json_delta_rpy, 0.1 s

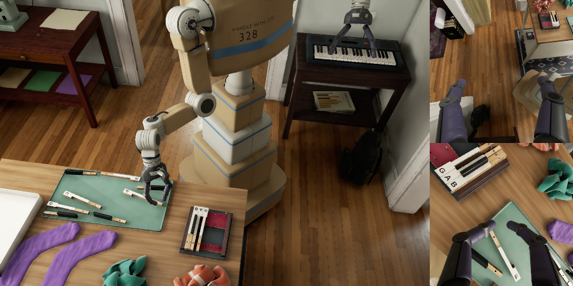R 252 -563 85, 39 -18 -90, 2 -98 20, 19, tips 0 -18 146, 0 17 147. L 340 235 430, 42 -40 -82, -74 -67 -5, 126, tips 0 75 146, 0 -74 147. Base. Camera 892 -795 1149, -52 39 -76, 60 80 0

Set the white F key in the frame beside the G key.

{"right": {"position": {"x": -11.5, "y": -2.6, "z": -1.8}, "rotation": {"roll": 1.1, "pitch": 0.7, "yaw": 4.0}}}
